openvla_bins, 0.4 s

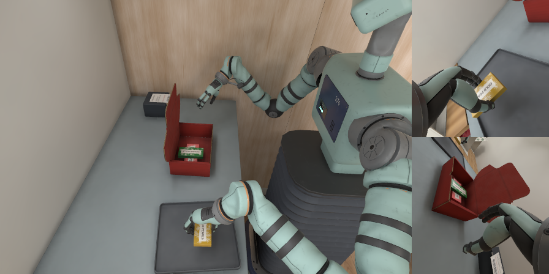R 1 -146 1072, -36 69 63, -63 33 -71, 65, tips 13 0 104, 18 78 105, 3 78 105. L -9 260 682, -2 75 66, 100 4 -2, 42, tips 14 -12 105, 17 -66 105, 3 -66 105. Base. Camera 720, 2 -75 -66

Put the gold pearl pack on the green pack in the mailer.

128 128 128 128 128 128 205 128 128 128 128 128 128 128 128 128 106 68 174 128 129 129 86 127 128 128 128 128 128 128 128 128 128 128 128
